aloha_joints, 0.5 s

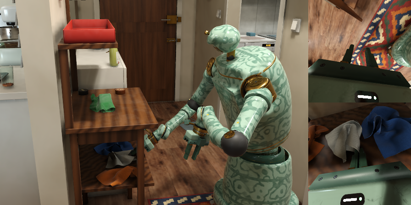R joints 36 33 -45 88 -12 -42 80, 649 -241 471, 84 2 -53, 3 -100 2, 2. L joints 85 47 -89 143 80 -114 56, 438 158 630, 30 -2 -95, -92 -26 -29, 35. Torso joints 69. Base. Camera 848 1419 1324, -18 -93 -31, -98 19 0
[1.476, 0.829, -1.557, 2.496, 1.394, -1.991, 0.982, 0.32, 0.636, 0.573, -0.778, 1.542, -0.215, -0.739, 1.398, 0.02, 0.069, 0.000, 0.000, 0.000]

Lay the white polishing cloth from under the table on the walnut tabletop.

[1.453, 0.889, -1.501, 2.482, 1.379, -1.846, 0.814, 0.32, 0.644, 0.650, -0.827, 1.657, -0.113, -0.835, 1.290, 0.01, 0.069, 0.000, 0.000, 0.000]
